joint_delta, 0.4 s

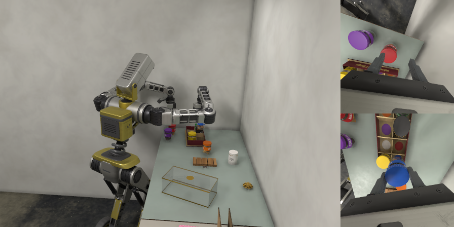R joints 89 59 -75 95 91 -105 -12, 455 -321 191, 0 0 -100, 74 -67 1, 55. L joints 107 -3 -116 62 119 -76 -2, 500 -41 132, 0 0 -100, 86 51 0, 65. Torso joints 318. Base. Camera -1292 -1074 938, 81 47 -35, 50 -86 2

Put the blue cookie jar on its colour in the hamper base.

R478519505515492515285490 B500500500
